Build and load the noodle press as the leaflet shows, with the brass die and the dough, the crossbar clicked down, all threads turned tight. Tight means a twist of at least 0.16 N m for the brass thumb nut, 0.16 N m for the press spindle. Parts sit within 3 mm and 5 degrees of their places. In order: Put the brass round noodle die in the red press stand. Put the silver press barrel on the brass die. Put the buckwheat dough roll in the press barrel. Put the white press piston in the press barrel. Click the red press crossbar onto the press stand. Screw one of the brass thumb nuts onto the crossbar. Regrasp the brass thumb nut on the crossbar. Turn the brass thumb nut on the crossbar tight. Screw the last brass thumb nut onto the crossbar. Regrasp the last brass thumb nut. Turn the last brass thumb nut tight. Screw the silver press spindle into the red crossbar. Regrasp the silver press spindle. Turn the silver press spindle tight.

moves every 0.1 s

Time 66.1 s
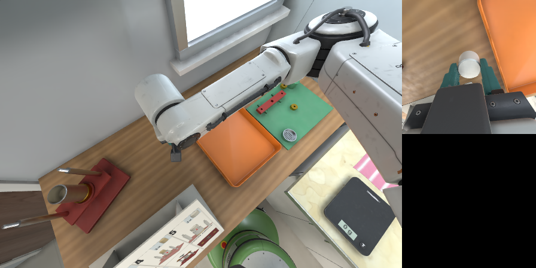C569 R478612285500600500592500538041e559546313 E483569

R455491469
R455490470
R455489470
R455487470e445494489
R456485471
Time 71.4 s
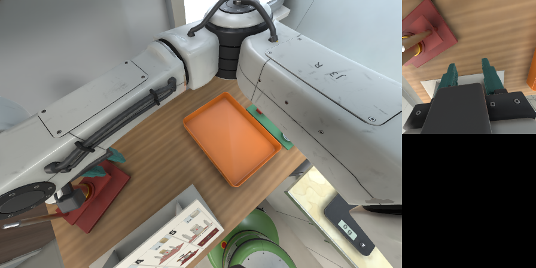C569 R440595265499600500577500564047e516538307 E483569

R548509528500485499500e552503519
R547509529500485500500e552502515
R547509529500485499500e554503512
R547509529500485499500e555500509
R547510529500485500500e556499505
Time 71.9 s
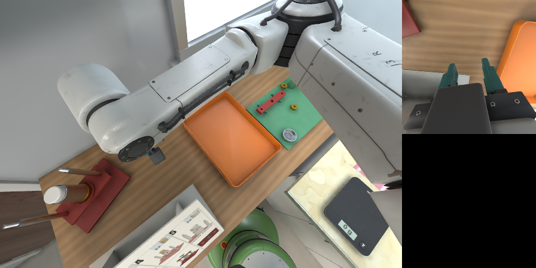C569 R466600280500600500556500583047e545539314 E483569

R546509530500485500500e556497502
R546509529500485499500e555496499
R546509529500485499500e553497495
R547509529500485500500e554496491
R547509529500485500500e552494488
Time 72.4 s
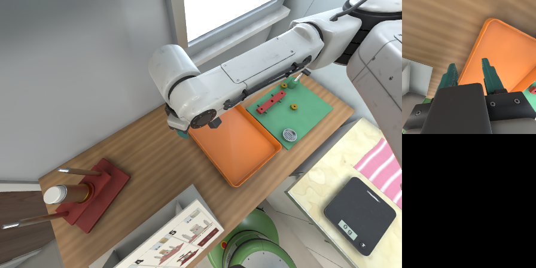C569 R491605296500600500531500595047e575538313 E483569

R547509529500485500500e549491486
R547509529500485500500
R547509529500485499500
R547508528501485499500
R547508528501485500500
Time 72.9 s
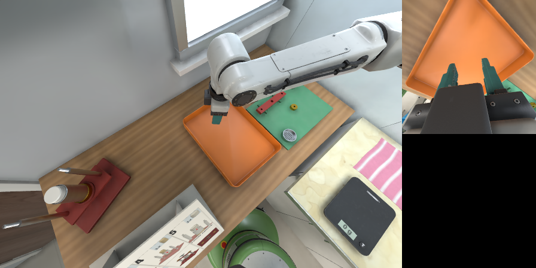C569 R516610311500600500504500600047e600534303 E483569

R548507528500485500500e536486479
R549507527500485500500
R549506526500485500500
R549507525500485500500
R549507525500485500500
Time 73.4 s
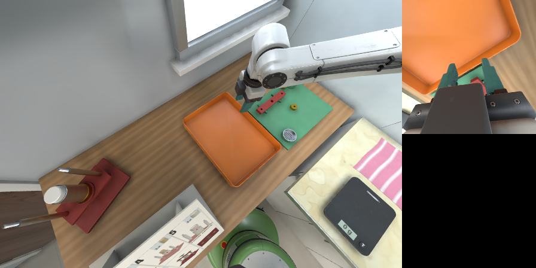C569 R542614326500600499476500597047e617528292 E483569

R550506525501485500500e519491482
R550506523501484499500e516489484
R550506522500484499500
R551507521500485500500
R549509518500486500500
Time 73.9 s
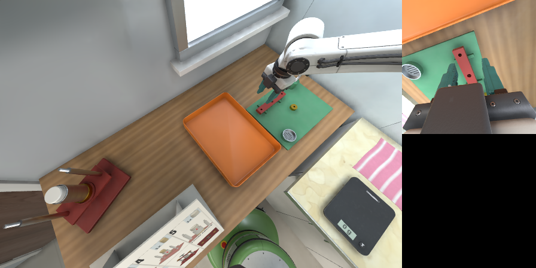C569 R569618338500600500450500586047e625525283 E483569

R545512514500488500500
R533515510501492500500e505506494
R518518505501496500500e502508497
R506515502
hold
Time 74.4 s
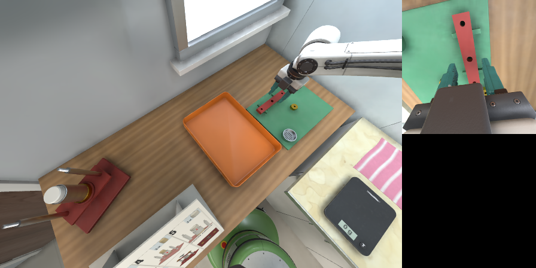C569 R584626343500600500439500579047e628528279 E483569

R500502500
hold
hold
R500512500
R500524500500501500500
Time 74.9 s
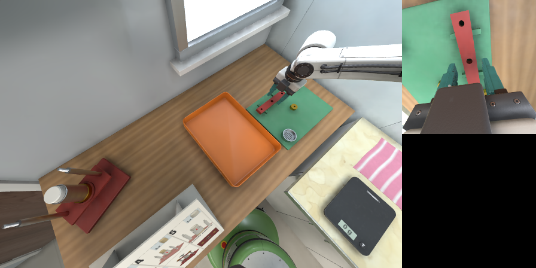C569 R584630343500600500439500579047e628530280 E483569

R500527500
R500521500
R500512500
R500504500
hold
hold
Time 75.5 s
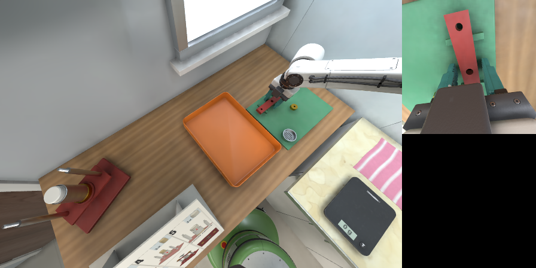C569 R584638343500600500440500580047e626537280 E483569

R500499500500500500471
hold
hold
R500500500
hold
hold
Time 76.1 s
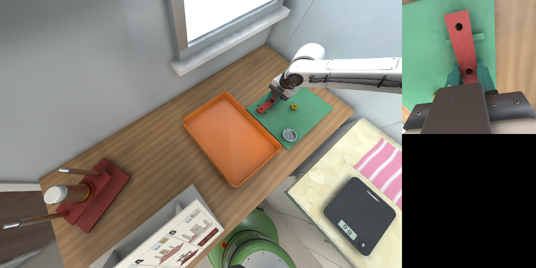C569 R584637343500600500440500580030e626537280 E483569

R500498500
R499487500e501489501
R495475499e502482501
R484469498e499479505
R470470495
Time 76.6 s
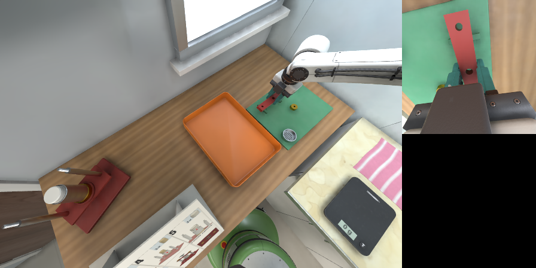C569 R581630342500600500440500580030e627531281 E483569

R457476490
R450484486
R447491481
R448494478e482503518
R449496475e481504518
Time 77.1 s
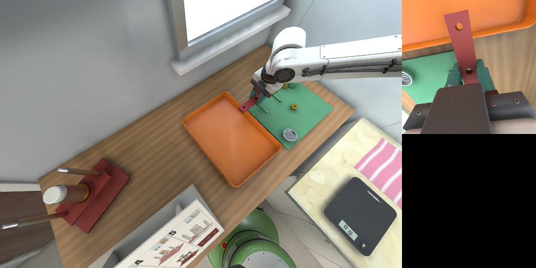C569 R555622334500600500440500580030e620529289 E483569

R450497474e478507519
R451498472e478509518
R452498470e476510518
R453498469
R454498468
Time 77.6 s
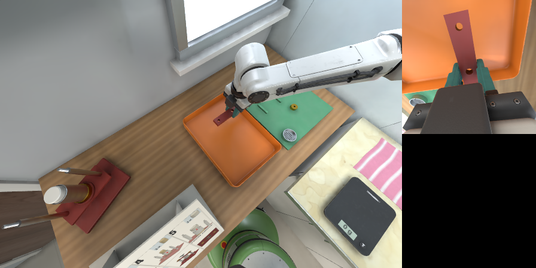C569 R529622319500600500440500580030e608534298 E483569

R454498467
R455497466
R455497465e462513517
R456497464e458512516
R457496463499499500500e455513514
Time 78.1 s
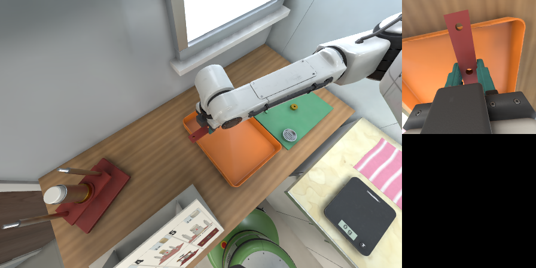C569 R505621301500600500440500580030e588542308 E483569

R457495463499498500500e453512512
R458495463500493501500e450509510
R458495462500488501500e447506508
R459494462500485500500e444503506
R459493462500485500500e443501503
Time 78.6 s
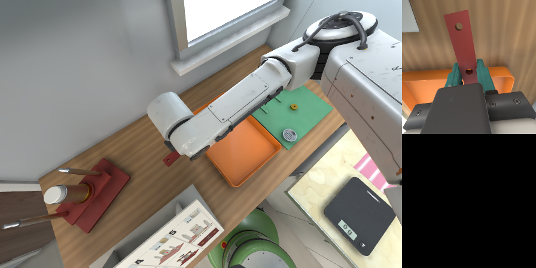C569 R482619281500600500428500569030e561547313 E483569

R459492462500485501500
R459491462500486501500
R459490461500490500500
R459489462500494500500
R459487462e445498484
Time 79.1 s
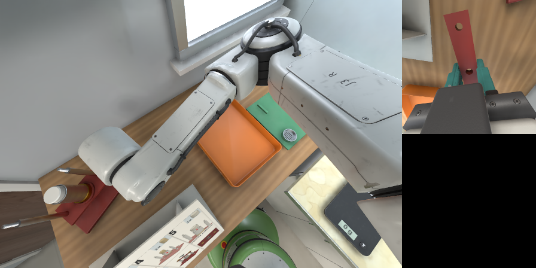C569 R460615261500600500415500553030e530548310 E483569

R459486463e447494482
R459484464
R458482466
R458480467
R458478469
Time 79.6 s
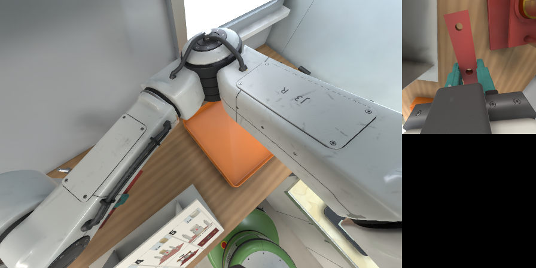C569 R437607242500600500415500552030e503545298 E483569

R457475473e459482472
R456472478
R456467485
R457465494
R459463506
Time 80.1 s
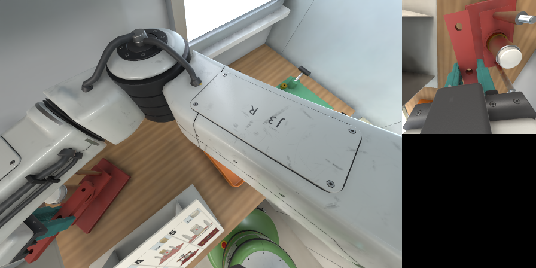C569 R414593232500600500415500552030e484535283 E483569

R462464517
R470472526e490479490
R479483528e496486496
R488497521e499497499
R495507511e500504500
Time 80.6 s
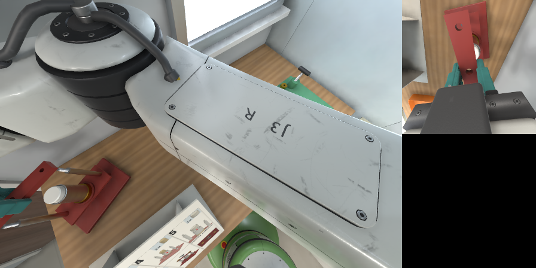C569 R400581243500600500415500552030e479528278 E483569

R499507503e500504500
R501502501500500500500e499500500
R501499500
hold
hold
R500502500
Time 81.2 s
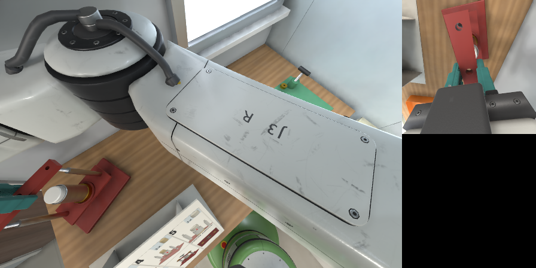C569 R399584244500600500415500552030e479529278 E483569

R501507500
R501509500
R500508500
R500508500
R500508500
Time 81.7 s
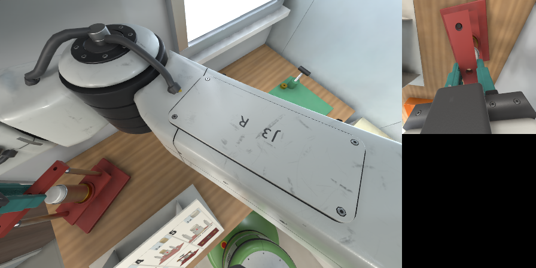C569 R399589244500600500415500552030e479532278 E483569

hold
hold
hold
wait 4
R500503500
R501508500
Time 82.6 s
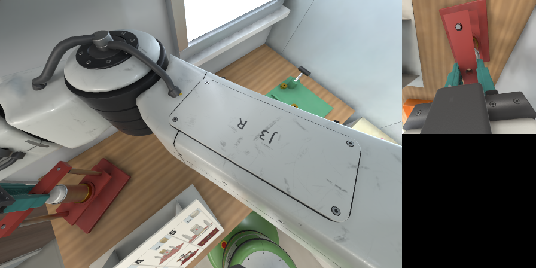C569 R399591245500600500415500552030e479533277 E483569

R501510500
R500508500
R500510500
R500513500
R501510500
